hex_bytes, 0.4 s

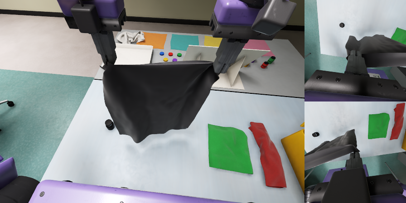R 151 195 238, 0 100 0, 99 0 -10, 2. L -100 195 267, 0 100 0, 99 0 -11, 3. Base. Head 6 54. Camera 683, 0 81 58, 100 0 0

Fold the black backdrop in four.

91882180B7CC867687FAC90D81880D7FE8707FFFC5800800800800800
